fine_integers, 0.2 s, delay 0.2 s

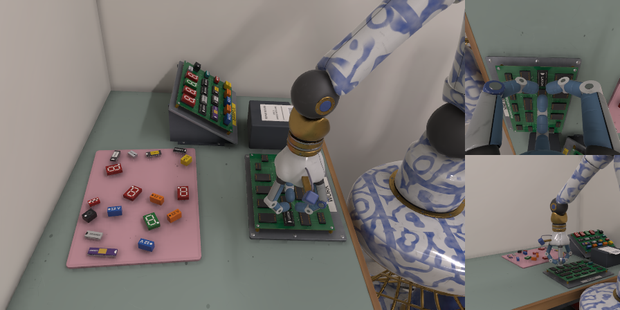R 380 94 57, -1 0 -100, 88 -47 0, 15, tips 0 -16 133, 13 7 132, -13 8 132. Base. Camera 524 604 594, -3 -78 -63, -100 0 6
38047,9398,5700,-26907,-16200,96,1467,0,-1554,13270,1321,733,13223,-1338,752,13228,0,0,0

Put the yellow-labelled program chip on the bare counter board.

39681,8324,6865,-27520,-15127,108,2256,0,-1959,13273,1724,935,13225,-1742,954,13230,14,-4,0
